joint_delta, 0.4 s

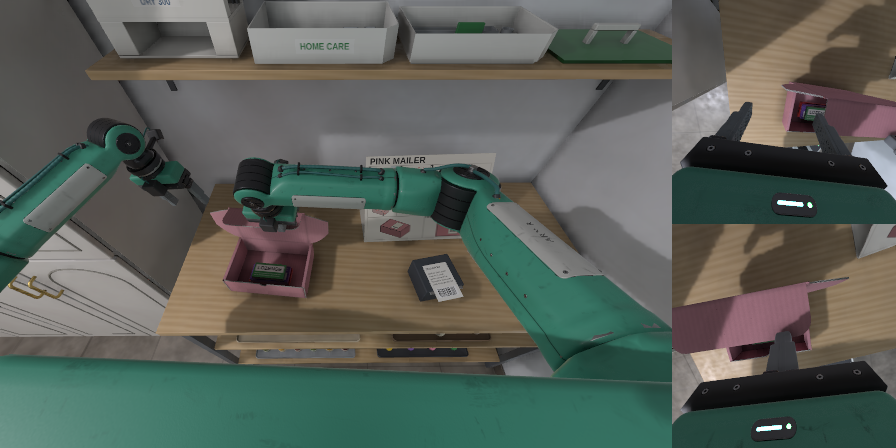R joints 74 -3 -88 89 59 -93 94, 524 160 251, 26 -2 -97, -6 -100 0, 0. L joints 40 60 -35 100 75 -91 24, 585 414 277, 14 -18 -97, -7 -98 17, 85. Torso joints 815. Base. Head 2 52. Camera 131 6 779, 61 2 -79, 4 -100 0

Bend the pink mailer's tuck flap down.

R478500475480480533495515 B500500500 E500500
